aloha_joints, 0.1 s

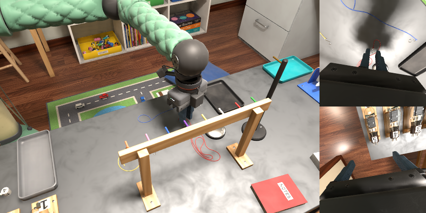R joints 86 11 -60 74 76 -116 58, 885 53 178, 0 0 -100, 0 100 0, 110. L joints 38 88 -31 87 88 -94 17, 635 836 37, 5 -1 -100, -31 95 -3, 17. Torso joints 455. Camera 1037 585 586, -63 26 -73, 40 92 -1
[0.669, 1.530, -0.540, 1.524, 1.539, -1.637, 0.289, 0.15, 1.493, 0.199, -1.052, 1.291, 1.334, -2.021, 1.016, 1.00, 0.455]

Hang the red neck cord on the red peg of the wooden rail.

[0.694, 1.493, -0.532, 1.502, 1.499, -1.712, 0.372, 0.15, 1.493, 0.199, -1.052, 1.291, 1.334, -2.022, 1.016, 1.00, 0.456]
